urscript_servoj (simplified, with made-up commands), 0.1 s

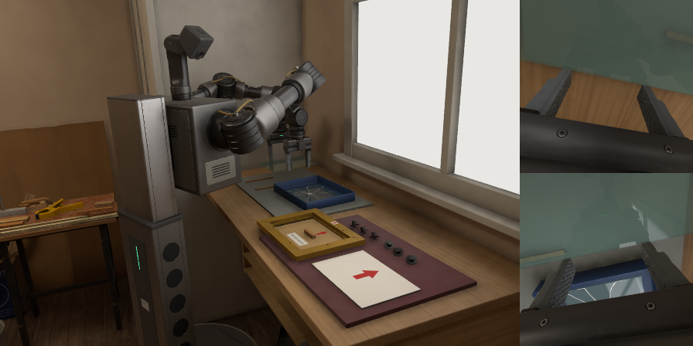R joints 111 -3 -125 78 -59 28 -75, 573 -37 81, 0 -1 -100, 92 -39 0, 80. L joints 105 4 -121 61 -71 27 35, 642 129 82, 1 2 -100, -92 39 0, 80. Torso joints 669. Base. Camera -724 -1146 556, 67 69 -28, 71 -70 -5
right: servoj([1.9391, -0.0586, -2.1891, 1.3591, -1.0211, 0.4878, -1.3081])
right: rq_move(69)
left: servoj([1.8304, 0.0653, -2.1164, 1.0677, -1.2334, 0.4631, 0.6148])
left: rq_move(69)
set_torso([0.669])
set_base([0.000, 0.000, 0.0000])

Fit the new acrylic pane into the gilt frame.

right: servoj([1.9385, -0.0563, -2.1805, 1.3588, -1.0115, 0.4830, -1.3025])
left: servoj([1.8291, 0.0688, -2.1045, 1.0748, -1.2275, 0.4668, 0.6229])
set_base([0.000, 0.000, -0.0001])
